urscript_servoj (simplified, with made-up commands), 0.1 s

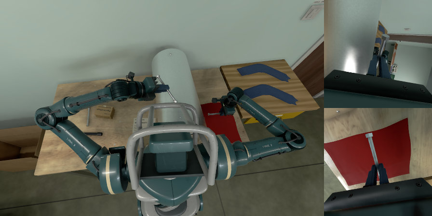R joints 91 89 -89 123 -89 91 -54, 335 -387 879, 0 0 -100, 100 -4 0, 8. L joints 121 44 -77 124 106 -46 -77, 341 -26 1190, 31 -82 -48, -4 -51 86, 8. Torso joints 304. Base. Camera -54 28 1728, 48 -5 -87, -11 -99 -1
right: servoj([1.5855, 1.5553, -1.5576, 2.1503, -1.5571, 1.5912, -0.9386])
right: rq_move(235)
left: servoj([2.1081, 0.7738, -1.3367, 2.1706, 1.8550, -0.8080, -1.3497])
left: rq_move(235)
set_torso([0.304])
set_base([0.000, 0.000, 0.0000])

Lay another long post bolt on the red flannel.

right: servoj([1.5873, 1.5565, -1.5557, 2.1508, -1.5544, 1.5932, -0.9392])
right: rq_move(254)
left: servoj([2.1178, 0.5491, -1.3506, 2.0284, 1.8238, -0.7866, -1.4195])
left: rq_move(255)
set_base([0.000, 0.000, -0.0001])
